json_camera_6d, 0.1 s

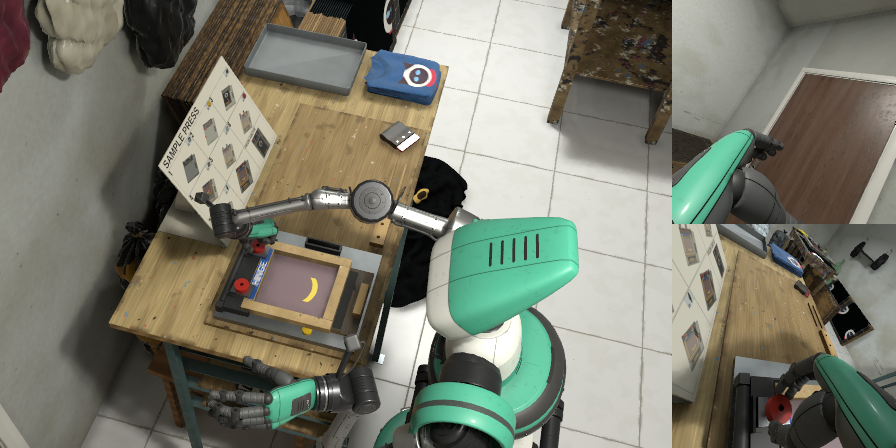R -195 47 1934, -5 61 79, 71 -54 45, 31, tips 13 24 124, 24 69 126, 5 71 126, -10 43 56, -22 41 51. L -170 258 1300, -92 -26 28, 36 -36 86, 96, tips 15 12 123, 21 -106 124, 4 -106 125, -13 -107 122, -28 -104 102. Base. Camera 1640, 4 -62 -78
{"right": {"position": [-0.195, 0.047, 1.934], "rotation": [-0.701, -0.587, 0.405, 0.711, -0.537, 0.454], "gripper": 0.031, "thumb": [0.013, 0.024, 0.124], "index": [0.024, 0.069, 0.126], "middle": [0.005, 0.071, 0.126], "ring": [-0.010, 0.043, 0.056], "little": [-0.022, 0.041, 0.051]}, "left": {"position": [-0.170, 0.258, 1.300], "rotation": [0.124, -0.896, -0.427, 0.364, -0.360, 0.859], "gripper": 0.096, "thumb": [0.015, 0.012, 0.123], "index": [0.021, -0.106, 0.124], "middle": [0.004, -0.106, 0.125], "ring": [-0.013, -0.107, 0.122], "little": [-0.028, -0.104, 0.102]}, "base": [0.000, 0.000, 0.000]}

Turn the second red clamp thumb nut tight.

{"right": {"position": [-0.195, 0.045, 1.933], "rotation": [-0.908, -0.356, 0.223, 0.418, -0.707, 0.570], "gripper": 0.037, "thumb": [0.014, 0.019, 0.124], "index": [0.024, 0.073, 0.125], "middle": [0.005, 0.074, 0.125], "ring": [-0.010, 0.042, 0.056], "little": [-0.021, 0.041, 0.051]}, "left": {"position": [-0.170, 0.258, 1.300], "rotation": [0.124, -0.895, -0.428, 0.364, -0.360, 0.859], "gripper": 0.096, "thumb": [0.015, 0.012, 0.123], "index": [0.021, -0.106, 0.124], "middle": [0.004, -0.106, 0.125], "ring": [-0.013, -0.107, 0.122], "little": [-0.028, -0.104, 0.102]}, "base": [0.000, 0.000, 0.000]}
